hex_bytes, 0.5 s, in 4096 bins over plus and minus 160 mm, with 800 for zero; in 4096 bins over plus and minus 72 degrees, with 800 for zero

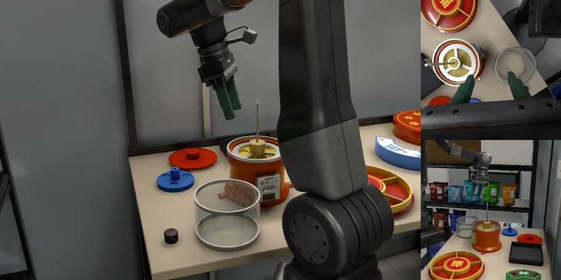R 42 292 886, 29 95 -8, -27 0 -96, 60. Camera 1364, -1 38 92, 100 3 0

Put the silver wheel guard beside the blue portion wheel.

9E74655FC8B88C261D73D
